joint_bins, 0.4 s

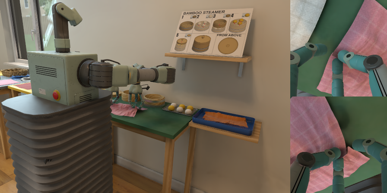R joints 85 26 -92 101 -129 108 13, 482 -91 53, -1 -2 -100, -88 -47 2, 17, tips 0 -5 145, 28 16 147, -11 6 148. L joints 91 28 -104 102 -121 93 16, 490 120 30, 2 3 -100, 86 -50 0, 14, tips 0 7 146, 25 -14 147, -7 -6 145. Torso joints 290. Base. Camera -556 -796 484, 82 50 -28, 53 -85 3

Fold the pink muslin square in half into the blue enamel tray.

136 132 131 130 134 131 122 4 128 128 128 128 128 128 128 128 128 139 131 133 131 139 136 121 0 128 128 128 128 128 128 128 128 128 128 128 128 128
